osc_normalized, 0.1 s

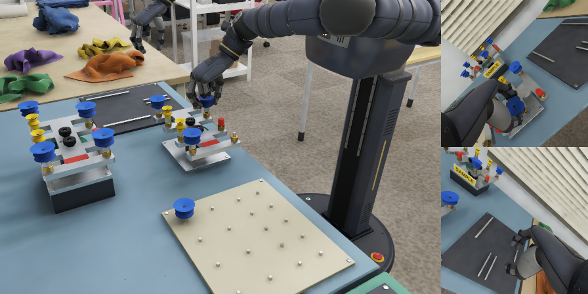R 536 -348 183, 0 0 -100, 100 0 0, 37, tips 15 21 124, 24 72 125, 6 73 125, -10 40 66, -21 39 59. L 500 -49 114, -1 0 -100, -99 17 1, 27, tips 14 -25 124, 24 -66 125, 6 -67 125, -10 -43 56, -22 -42 51. Base. Camera 934 791 547, -42 -74 -52, -87 49 1

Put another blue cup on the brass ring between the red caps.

[0.000, 0.000, 0.000, 0.000, 0.000, 0.000, 0.23, 0.000, 0.000, 0.000, 0.000, 0.000, 0.000, 0.000, 0.000, 0.000, 0.000, 0.000, 0.000, 0.000, 0.000, 0.000, 0.000, 0.000, 0.000, 0.000, 0.000, 0.000, 0.72, 0.000, 0.000, 0.000, 0.000, 0.000, 0.000, 0.000, 0.000, 0.000, 0.000, 0.000, 0.000, 0.000, 0.000, 0.000, 0.000, 0.000, 0.000]
